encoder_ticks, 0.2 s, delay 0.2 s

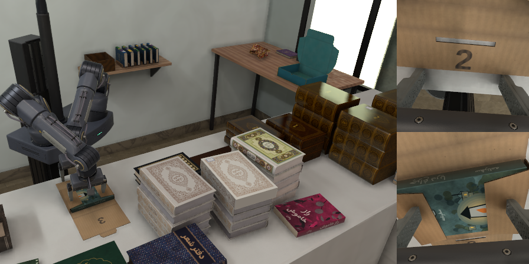R joints 35 45 24 79 -29 76 -145, 463 -346 799, -28 20 -94, -58 -82 0, 110. L joints -56 78 2 60 -7 70 33, 315 -256 774, -19 11 -98, -50 -87 0, 95. Torso joints 436. Base. Camera 1304 -1157 1717, -37 79 -49, 89 45 5
2441,2557,2321,2948,1714,2910,397,110,1414,2935,2074,2727,1964,2850,2425,95,436,0,0,2048

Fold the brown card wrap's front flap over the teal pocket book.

2448,2560,2320,2952,1716,2899,395,110,1414,2930,2073,2725,1963,2853,2424,95,435,0,0,2048
